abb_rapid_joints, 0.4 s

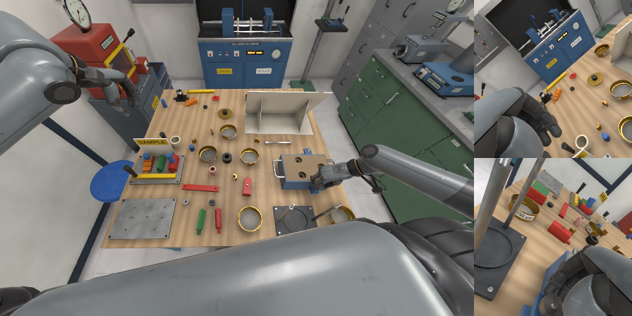R joints -36 77 4 111 112 -53 -82, 317 -421 959, 0 0 -100, 35 94 0, 22, tips 17 28 123, 25 66 124, 6 67 124, -13 40 61. L joints 38 74 -22 129 67 -79 41, 546 216 1286, 1 0 -100, -97 26 -1, 26, tips 16 -25 124, 25 -68 124, 6 -68 125, -13 -40 67. Torso joints 845. Base. Head -11 57. Camera 118 -14 1587, 54 -11 -84, -20 -98 0
T_ROB_R: MoveAbsJ [-35.9,77.3,4.4,110.9,112.0,-52.6,-81.7], vmax, fine, tool0;
T_ROB_R: g_MoveTo 22.0;
T_ROB_R: Set_thumb [16.7,28.1,123.1];
T_ROB_R: Set_index [25.3,66.0,124.0];
T_ROB_R: Set_middle [5.6,67.2,124.4];
T_ROB_R: Set_ring [-13.2,40.1,60.7];
T_ROB_L: MoveAbsJ [37.6,74.1,-21.5,128.9,66.8,-79.2,41.4], vmax, fine, tool0;
T_ROB_L: g_MoveTo 26.3;
T_ROB_L: Set_thumb [16.4,-25.3,123.6];
T_ROB_L: Set_index [25.5,-68.2,124.5];
T_ROB_L: Set_middle [5.6,-68.0,124.9];
T_ROB_L: Set_ring [-13.1,-40.4,66.6];
Set_torso [845.2];
Set_base [0.0,0.0,0.0];
Set_head [-11.3,56.7];

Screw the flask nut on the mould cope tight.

T_ROB_R: MoveAbsJ [-42.7,77.0,7.2,114.3,109.0,-40.5,-68.3], vmax, fine, tool0;
T_ROB_R: g_MoveTo 28.6;
T_ROB_R: Set_thumb [16.3,25.4,123.2];
T_ROB_R: Set_index [25.5,70.2,124.3];
T_ROB_R: Set_middle [5.6,71.5,124.4];
T_ROB_R: Set_ring [-13.2,40.2,62.6];
T_ROB_L: MoveAbsJ [37.8,73.7,-22.3,128.7,66.1,-79.1,41.5], vmax, fine, tool0;
T_ROB_L: g_MoveTo 26.4;
T_ROB_L: Set_thumb [16.5,-25.2,123.6];
T_ROB_L: Set_index [25.4,-68.3,124.4];
T_ROB_L: Set_middle [5.6,-68.1,124.9];
Set_torso [848.1];
Set_base [0.1,0.0,0.0];
Set_head [-11.2,56.7];
